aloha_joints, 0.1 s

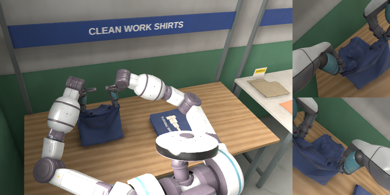R joints 128 17 -68 88 65 -101 61, 810 74 240, -18 -1 -98, 98 3 -18, 0, tips 20 45 153, 26 65 155, 6 66 155. L joints 114 44 -46 92 67 -101 24, 828 278 242, -17 4 -98, -96 21 18, 0, tips 21 -48 154, 32 -62 155, 7 -62 153. Torso joints 282. Base. Camera -330 481 1262, 69 -38 -62, -43 -90 8
[1.982, 0.771, -0.804, 1.600, 1.177, -1.756, 0.411, 0.00, 0.021, -0.048, 0.154, 0.032, -0.062, 0.155, 0.007, -0.062, 0.153, 2.227, 0.304, -1.195, 1.532, 1.139, -1.758, 1.073, 0.00, 0.020, 0.045, 0.153, 0.026, 0.065, 0.155, 0.006, 0.066, 0.155, 0.282, 0.000, 0.000, 0.000]

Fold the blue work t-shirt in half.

[1.982, 0.778, -0.800, 1.613, 1.180, -1.759, 0.416, 0.00, 0.025, -0.081, 0.140, 0.029, -0.042, 0.145, 0.007, -0.055, 0.150, 2.231, 0.305, -1.193, 1.541, 1.142, -1.765, 1.080, 0.00, 0.025, 0.077, 0.140, 0.029, 0.044, 0.145, 0.007, 0.055, 0.149, 0.282, 0.029, -0.003, 0.000]
